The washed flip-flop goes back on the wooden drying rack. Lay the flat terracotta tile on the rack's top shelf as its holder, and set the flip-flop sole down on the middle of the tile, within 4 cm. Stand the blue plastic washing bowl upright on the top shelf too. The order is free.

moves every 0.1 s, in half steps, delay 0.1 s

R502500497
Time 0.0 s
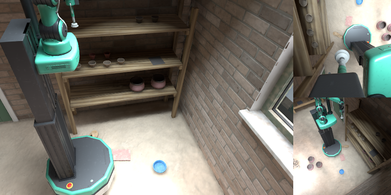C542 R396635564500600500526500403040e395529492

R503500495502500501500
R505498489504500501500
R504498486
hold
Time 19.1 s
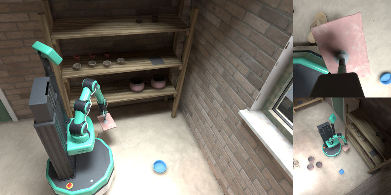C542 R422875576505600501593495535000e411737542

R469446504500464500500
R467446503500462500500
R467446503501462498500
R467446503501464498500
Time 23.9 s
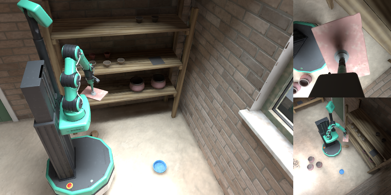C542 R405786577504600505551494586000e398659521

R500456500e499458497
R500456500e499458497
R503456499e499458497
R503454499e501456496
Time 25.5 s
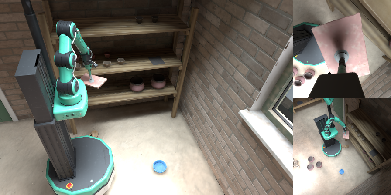C542 R405752577504600505551494586000e398624522

R502480501e500482500
R501488498
hold
R502494501
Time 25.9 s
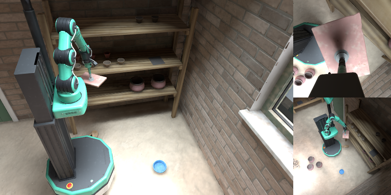C542 R405749577504600505551494586000e398620523

hold
hold
hold
R501494498
R501490498e501490496
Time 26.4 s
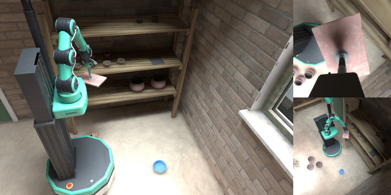C542 R405749577504600505551494586000e398620523

R502482501e499484497
R502474501e499476497
R502466501e499468497
R503460499e499462497
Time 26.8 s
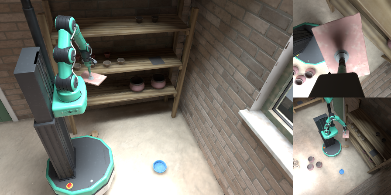C542 R405745577504600505551494586000e398617523

R503454499e499458494
R503448499e499454490
R502444501e498452489
R502448501e498454492
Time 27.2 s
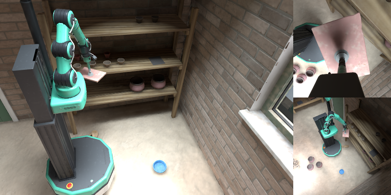C542 R405736577505600505551494586000e398608522

R500454500e499456494
R500458500e499458497
R503456499e499458497
R503456499e499458497
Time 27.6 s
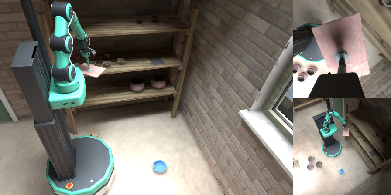C542 R404726577505600505551494586000e398599521

R503456499e499458497
R502458501e499458497
R502454501e499458494
R502458501e499460497
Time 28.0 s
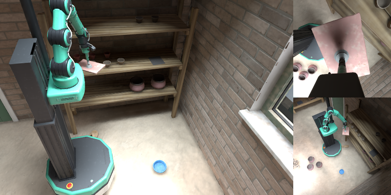C542 R405718577504600505551494586000e398590521

R503458499e499458497
R503456499e499456497
R502454501e501456496
R502454501e499458497
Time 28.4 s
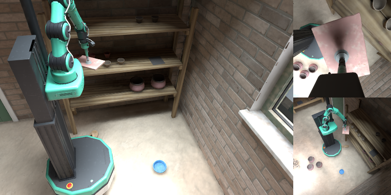C542 R405709577504600505551494586000e398582522

R501454498e499456494
R503454499e499456494
R503456499e499458497
R502454501e499456497
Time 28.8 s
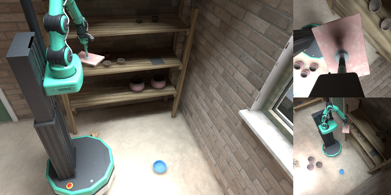C542 R405700577505600505551494586000e398573521

R502456501e499456497
R502454501e501456496
R503458499e499458497
R503456499e501458496
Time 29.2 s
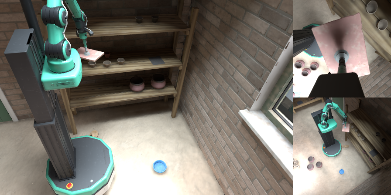C542 R404691577504600505551494586000e398564521

R503456499e499458494
R503454499e499458494
R503456499e499458497
R503456499e499458497
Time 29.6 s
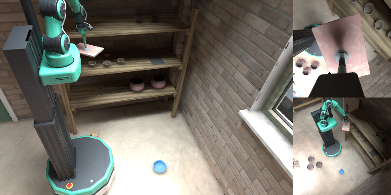C542 R405682577505600505551494586000e398555521

R502456501e499458497
R502456501e499458497
R502456501e499458497
R503456499e499458497
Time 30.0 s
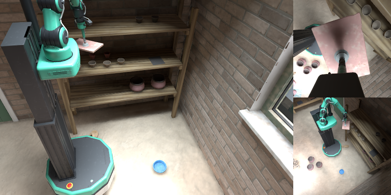C542 R405673577504600505551494586000e398546521

R503458499e499458497
R503464499e499460502
R503472499e499466504
R502478501e499474502
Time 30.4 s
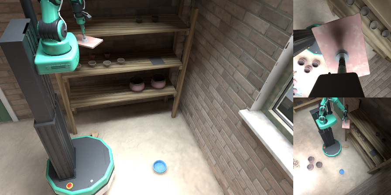C542 R405666577504600505551494586000e398538522

R502484501e500488500
hold
hold
R492496519503492499500
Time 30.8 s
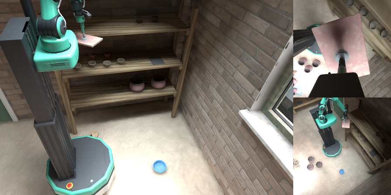C542 R404664577504600505551494586000e398534523

R480496542502484501500
R468496568500476500500
R460498584502472501500
R455498595504468501500
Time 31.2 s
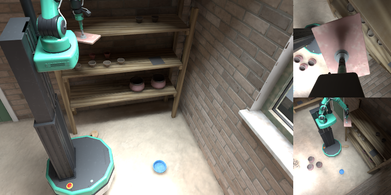C542 R399664587504600505539494592000e396537528

R451498597504466501500
R450498599504464501500
R452498595502466501500
R455498595502468501500
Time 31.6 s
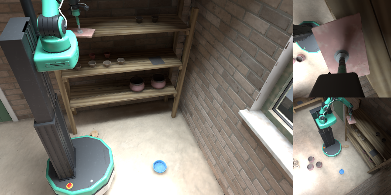C542 R388665608502600506514494599000e392546540

R459500588504470501500
R465506575504478501500
R470508561503484502500
R481512545503492502500
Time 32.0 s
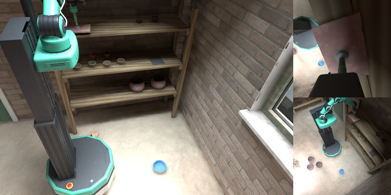C542 R379667625501600506495494600000e388558551

R488512533
R495506516
R498498506
hold
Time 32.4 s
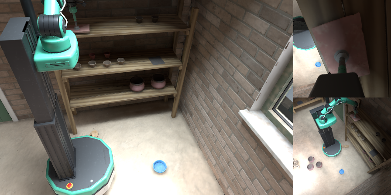C542 R376669631501600507493493599000e386565555

hold
hold
hold
R504496505
R503496507
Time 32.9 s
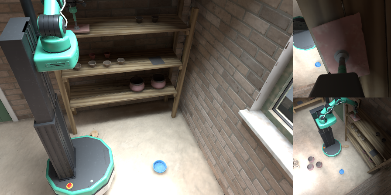C542 R376669631501600507493493599000e386565555

R502496504
hold
hold
R502498501
R502502501
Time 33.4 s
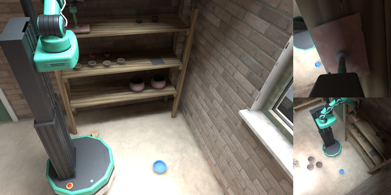C542 R376669631501600507493493599000e386566555

R502508501
R502508501
R502508501
R503508502
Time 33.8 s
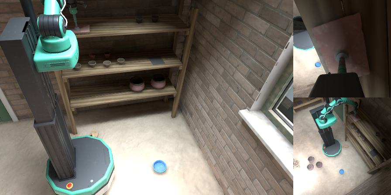C542 R376671631501600507493493599000e386567556

R503508499
R503496499
hold
hold
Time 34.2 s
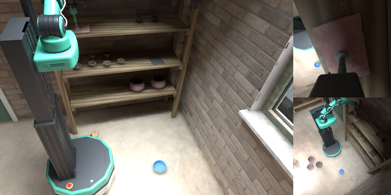C542 R377672631501600508493492599000e386567556

hold
hold
hold
R502500501500500500530
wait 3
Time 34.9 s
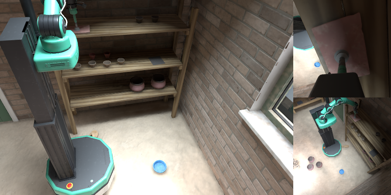C542 R377672631501600508493492599000e386567556

R503498495497500501500
R504482486
R506468476500504500500
R512470455499512502500
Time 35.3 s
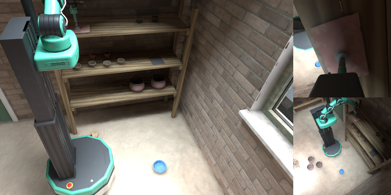C542 R377671632501600507493493600040e386565555

R519482434496520502500
R525488418496526502500
R527492408494530501500
R526492405494532501500
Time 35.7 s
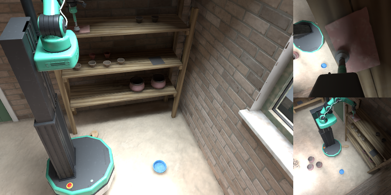C542 R380666619500600506506494600040e388554548

R526492405494532501500
R523492413494528501500
R522494422494524501500
R519496434496522499500
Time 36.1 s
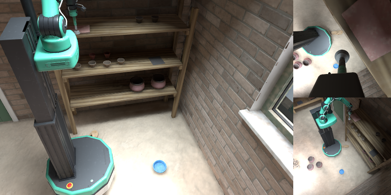C542 R385665600500600503529497596040e391544537

R516496446496518499500
R513496458496512499500
R511496469497510501500
R505498482
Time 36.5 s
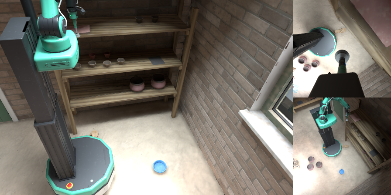C542 R388664588500600500541500591040e392539530

hold
hold
hold
hold
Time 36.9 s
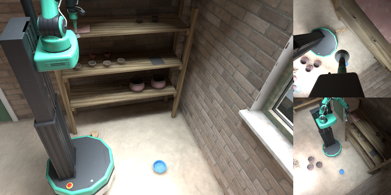C542 R389664586500600500543500590040e393539529

R502498497
R502498494
R502498494
hold
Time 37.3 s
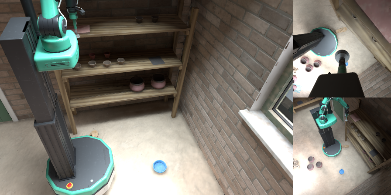C542 R389664585500600500543500590040e393538529

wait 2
R501502498
R501508498e499512504
R502516497e499520504
R502522497e499526502
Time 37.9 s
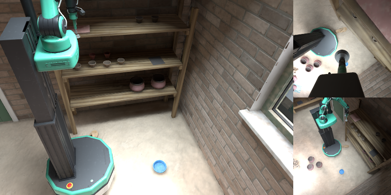C542 R389665585500600500543500590040e393539529

R501528498e499532502
R501534498e501538503
R501540498e499540504
R502546497e499544509
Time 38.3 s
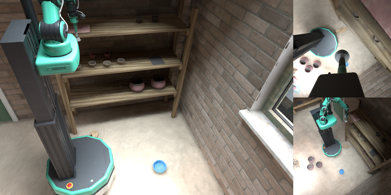C542 R389671585500600500543500590040e393545529

R502546497e499544509
R501540498e499542504
R501538498e499542504
R501534498e499538502
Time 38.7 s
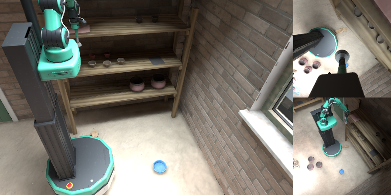C542 R389681585500600500543500590040e393554530

R502536497e499538504
R502536497e499538504
R501534498e499538504
R501534498e501538503
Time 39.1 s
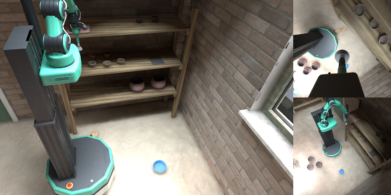C542 R389689585500600500543500590040e393562530

R501534498e499538502
R502536497e501540503
R501536498e501540503
R501536498e499540504
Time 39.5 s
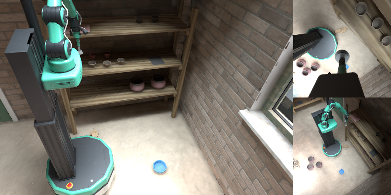C542 R389697585500600500543500590040e393570530

R501534498e499538502
R501536498e499540502
R501536498e499540502
R501538498e499540504
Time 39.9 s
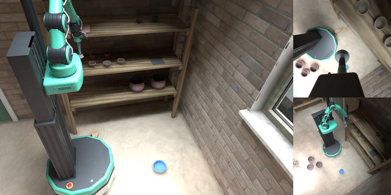C542 R389705585500600500543500590040e393578530

R501534498e501538503
R502536497e501538503
R501534498e499538502
R501536498e501538503
